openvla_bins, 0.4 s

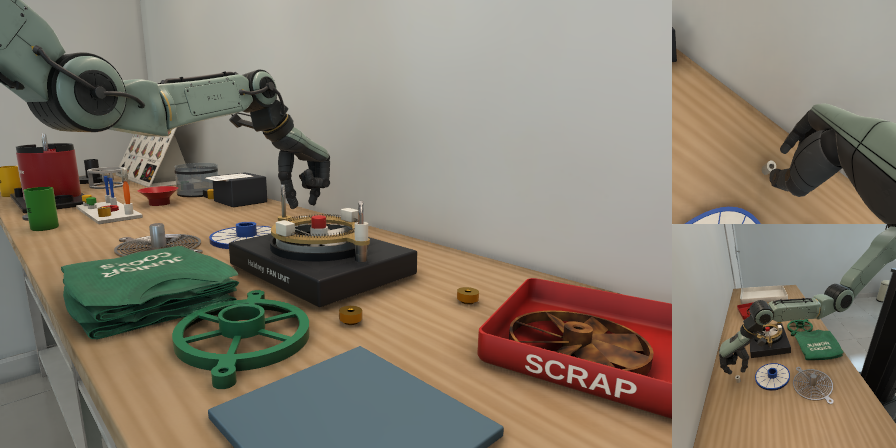R -73 -56 1072, 1 97 25, 76 -17 62, 17, tips 20 31 148, 20 82 150, 8 52 89, -13 48 79. Base. Camera 269, -2 -97 -24

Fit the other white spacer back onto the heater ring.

129 152 134 128 128 128 38 128 128 128 128 128 128 128 128 128 128 128 128 128 128 128
